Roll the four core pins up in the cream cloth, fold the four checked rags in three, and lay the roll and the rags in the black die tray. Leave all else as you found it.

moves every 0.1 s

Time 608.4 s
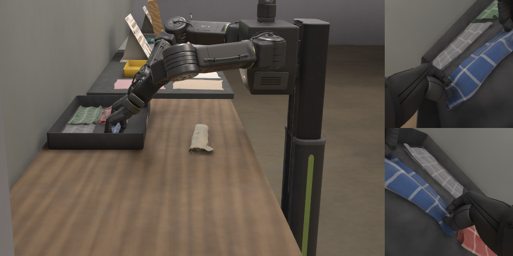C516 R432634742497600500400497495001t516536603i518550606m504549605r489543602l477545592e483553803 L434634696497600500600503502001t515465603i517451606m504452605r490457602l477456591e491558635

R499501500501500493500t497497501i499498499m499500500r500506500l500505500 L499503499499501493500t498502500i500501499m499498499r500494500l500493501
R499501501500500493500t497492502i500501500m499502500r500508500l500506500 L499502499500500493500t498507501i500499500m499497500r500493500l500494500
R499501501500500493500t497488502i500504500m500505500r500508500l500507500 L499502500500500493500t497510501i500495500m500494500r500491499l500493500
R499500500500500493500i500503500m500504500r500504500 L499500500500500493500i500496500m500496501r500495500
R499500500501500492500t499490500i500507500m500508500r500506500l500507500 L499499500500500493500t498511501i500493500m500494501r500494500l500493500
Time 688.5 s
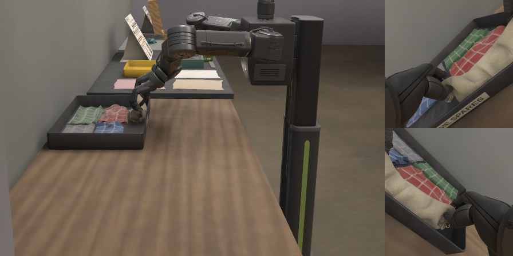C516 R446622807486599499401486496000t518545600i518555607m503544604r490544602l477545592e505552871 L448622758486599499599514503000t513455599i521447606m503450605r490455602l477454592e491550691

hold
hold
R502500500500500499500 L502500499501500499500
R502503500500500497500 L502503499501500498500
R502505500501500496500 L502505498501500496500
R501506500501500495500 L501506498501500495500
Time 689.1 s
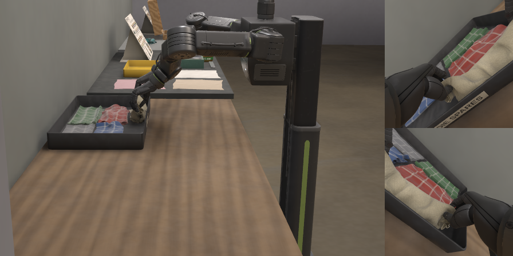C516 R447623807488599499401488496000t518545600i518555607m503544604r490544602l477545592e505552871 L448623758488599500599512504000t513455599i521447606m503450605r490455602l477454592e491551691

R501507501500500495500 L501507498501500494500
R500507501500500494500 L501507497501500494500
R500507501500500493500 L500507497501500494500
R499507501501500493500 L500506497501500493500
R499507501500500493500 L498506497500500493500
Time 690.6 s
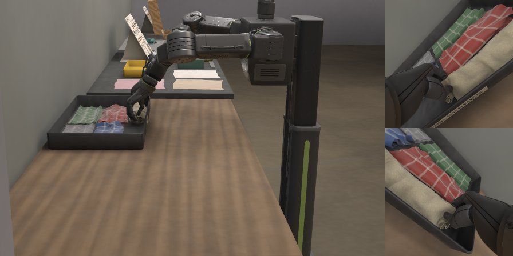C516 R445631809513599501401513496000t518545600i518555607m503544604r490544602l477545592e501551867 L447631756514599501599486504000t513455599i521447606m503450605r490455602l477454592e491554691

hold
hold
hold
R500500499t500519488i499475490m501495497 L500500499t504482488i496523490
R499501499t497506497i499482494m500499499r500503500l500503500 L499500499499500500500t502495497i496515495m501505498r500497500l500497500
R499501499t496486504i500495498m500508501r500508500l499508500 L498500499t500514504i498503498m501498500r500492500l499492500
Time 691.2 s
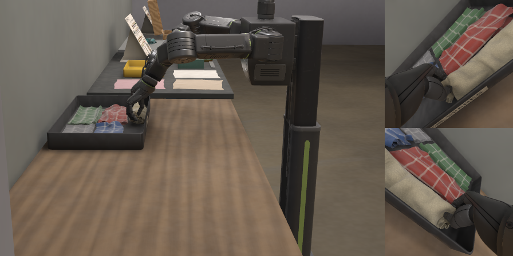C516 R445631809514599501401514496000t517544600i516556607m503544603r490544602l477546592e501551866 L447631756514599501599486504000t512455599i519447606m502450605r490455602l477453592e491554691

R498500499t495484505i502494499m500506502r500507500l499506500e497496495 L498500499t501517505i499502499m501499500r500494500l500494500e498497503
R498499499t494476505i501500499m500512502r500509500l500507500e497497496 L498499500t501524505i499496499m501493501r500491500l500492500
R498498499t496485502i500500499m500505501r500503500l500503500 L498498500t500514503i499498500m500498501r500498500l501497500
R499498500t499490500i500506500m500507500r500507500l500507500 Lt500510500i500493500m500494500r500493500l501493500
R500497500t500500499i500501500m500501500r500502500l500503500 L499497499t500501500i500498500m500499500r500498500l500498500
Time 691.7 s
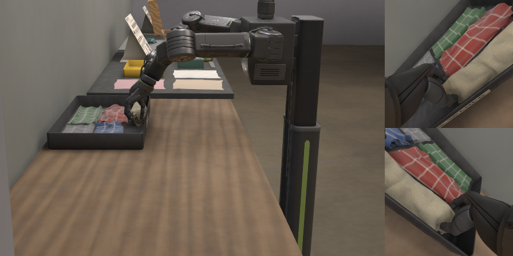C516 R444631809514599501401514496020t512522605i518553605m503555605r489554602l477555592e500551865 L445631756514599500599486504021t513479605i517445605m503445606r490445602l477444592e490553692

R500495500t501497500i500507500m500505500r500507500l500507500 L499495499t500504500i500493500m500493500r500493500l500493500
R500492500t501499500i500503500m500502500r500503500l500503500 L499492499500500501500t500501500i500498500m500498500r500498500l500498500
R500487500500500501500t500494500i500507500m500506500r500506500l500506500 L500488498t500504500i500495500m500495500r500495500l500495500
R500483500500500502500t500498500i500502500m500502500r500501500l500502500 L501484498500500502500t500501500i500499500m500499500r500499500l500499500
R500479500500500503500t500494500i500506500m500506500r500506500l500506500 L501479498500500503500t500505500i500495500m500495500r500495500l500494500
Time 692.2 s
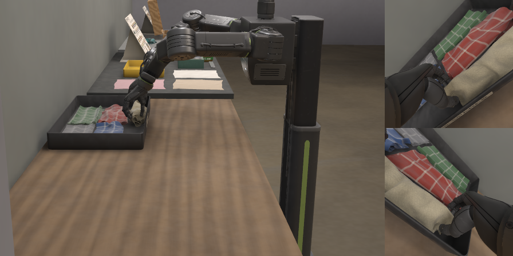C516 R443628809514599500401514496029t513519604i518560605m503561605r489561602l477562592e501549866 L445628756513599500599487504030t513482605i517439605m503440605r490439602l477438592e491552691

R501476500500500503500t500498500i500502500m500502500r500502500l500502500 L501475499500500504500t500502500i500498500m500498500r500498500l500498500
R501473500500500504500t500494500i500506500m500506500r500506500l500506499 L502473499500500504500t500506500i500494500m500494500r500494500l500494500
R502473500500500505500t500498500i500502500m500501500r500502500l500502499 L502473499500500505500t500502500i500499500m500499500r500498500l500499500
R501474500500500505500t500494500i500506500m500506500r500506500l500505500e505488503 L502475499500500504500t500506500i500494500m500494500r500494500l500494500
R502478500500500504500m500504500 L502478499500500504500
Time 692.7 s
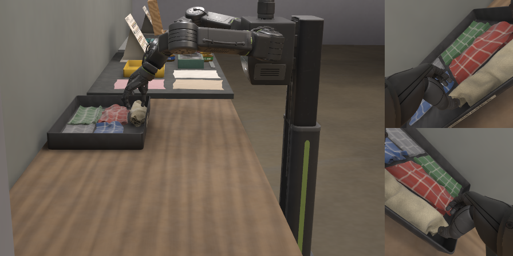C516 R443617809507600500400507496041t512513604i518566605m503566605r489567602l477568592e504545869 L445617755507600500600493504040t513487605i518434605m503434606r490434603l477432592e492546689

R501485500 L501485499t500504500e502490499
Rl500502500 L501492499
R501497500
hold
hold
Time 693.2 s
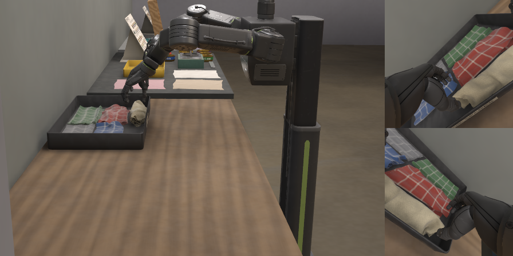C516 R443614809505600500400505496048t512509604i518570605m503570605r489570602l477572592e505543869 L445614755505600500600495504048t512491605i518430605m503430605r490430602l477428592e493544689

hold
R502495499t500497500i500503500m500503500r500503500l500502500 L502495499t500503500i500497500m500497500r500497500l500498500
R503492499i500502500m500502500r500502500 L503492499i500498500m500498500
R504488499500500501500t500494500i500506500m500506500r500506500l501502500 L504488499t500506500i500494500m500494500r500494500l501497499
R506486500t500498500i500502500m500502500r500502500l500501500 L506486499500501501500t500503500i500498500m500498500r500498500l500498499
R508485500500500502500t500493500i500506500m500507500r500506500l500505498 L507485499t500507500i500493500m500493500r500493500l500494498
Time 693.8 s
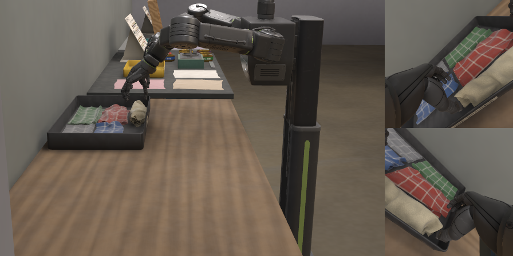C516 R444610809505600500400505496057t512505604i518574605m503574605r489575602l477575592e506542870 L446610755505600500600495504057t512496605i518426605m503426606r489425603l477427592e493542688

R509485501t500498500i500502500m500502500r500502500l500503499 L509486499t500503500i500497500m500497500r500497500l499495498
R510486501500500502500t500493500i500507500m500507500r500507500l500507497 L511487499499500502500t500508500i500492500m500492500r500492500l499491497
R512488501t500497500i500502500m500502500r500502500l500503499 L512488499t500503500i500497500m500497500r500497499l500496498
R514490500500500502500t500492500i500507500m500507500r500507500l499506497 L514489499500500502500t500508500i500493500m500492500r500492499l500493497e503489499
R514491501500500502500t500497500i500502500m500503500r500503500l500503499 L514491499500500502500t500504500i500497500m500496500r500496500l500497498e504486498
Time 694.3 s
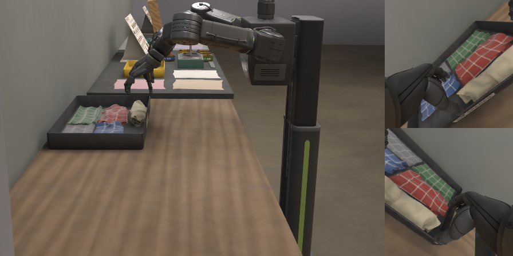C516 R448605810502600500400502496070t512498605i518581606m503580606r489581602l477580590e509540873 L449605755502600500600498503073t512504605i518417606m503418606r489418602l477418589e495539686

R514492501500500502500t501493499i500507499m500508500r500508500l499506497 L514493499500500502500t500507498i500493498m500492499r500492500l500494497
R513494501t501494499i500506499m500507500r500507500l499506497 L513495499i500496499
L509496499500500501500m500496500l500498499
Ll500499500
Rl500501499
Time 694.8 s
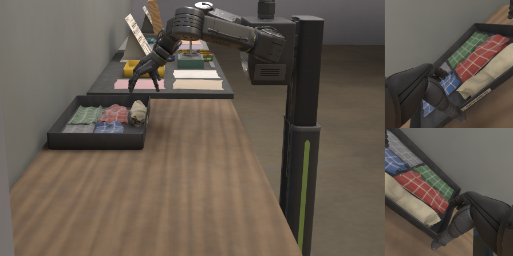C516 R452603810500600500400500496080t513490603i518588605m503589606r489590602l476587586e512540875 L454603755500600500600500503081t512510603i518411604m503410605r489410602l477412586e496535685

hold
hold
Rl500502499 B496500500
B486500500
B471500500
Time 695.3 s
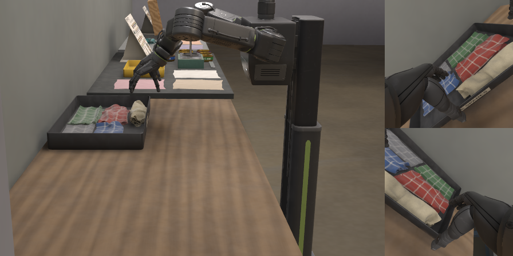C516 R452604810501600500400501496080t513489603i518588605m503590606r489590602l477586587e514540876 L454603755500600500600500503081t512511603i518411604m503410605r489410602l477413586e498535685

B458500500
B447500500
B441500500
B440500500
B444500500
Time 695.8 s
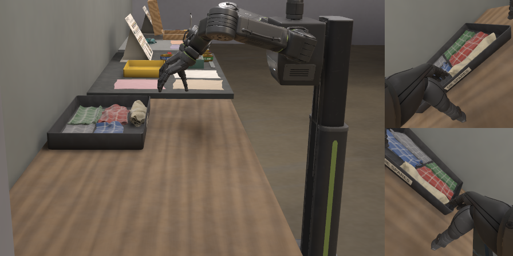C516 R482603811500600500400500496080t513489603i518588605m503590606r489590602l476588586e541540877 L484603756500600500600500503081t512511603i518411604m503410605r489410602l477413586e525535686

B452500500
B463500500
B477500500
hold
hold
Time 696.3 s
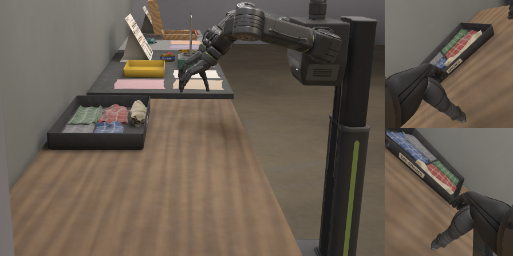C516 R499603812500600500400500496080t513489603i518588605m503590606r489590602l476588586e558540877 L501603756500600500600500503081t512511603i518411604m503410605r489410602l477413586e542535687

hold
hold
hold
hold
hold
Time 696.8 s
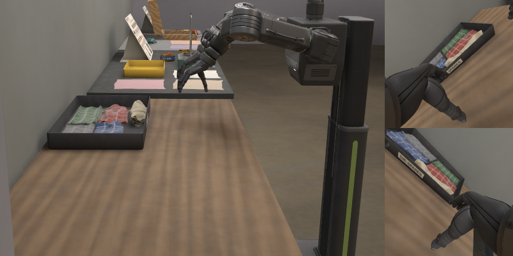C516 R498603812500600500400500496080t513489603i518588605m503590606r489590602l476588586e558540877 L500603756500600500600500503081t512511603i518411604m503410605r489410602l477413586e542535687

hold
hold
hold
hold
hold
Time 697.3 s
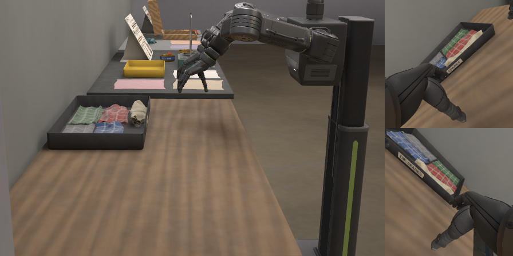C516 R498603812500600500400500496080t513489603i518588605m503590606r489590602l476588586e558540877 L500603756500600500600500503081t512511603i518411604m503410605r489410602l477413586e542535687

hold
hold
hold
hold
hold
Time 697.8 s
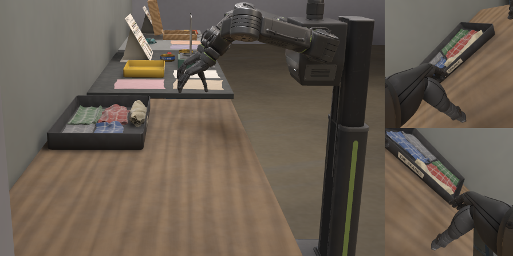C516 R498603812500600500400500496080t513489603i518588605m503590606r489590602l476588586e558540877 L500603756500600500600500503081t512511603i518411604m503410605r489410602l477413586e542535687

hold
hold
hold
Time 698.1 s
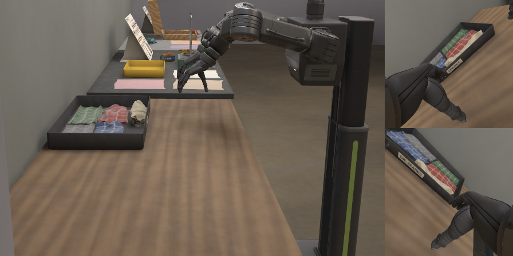C516 R498603812500600500400500496080t513489603i518588605m503590606r489590602l476588586e558540877 L500603756500600500600500503081t512511603i518411604m503410605r489410602l477413586e542535687

hold
hold
hold
hold
hold
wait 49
done
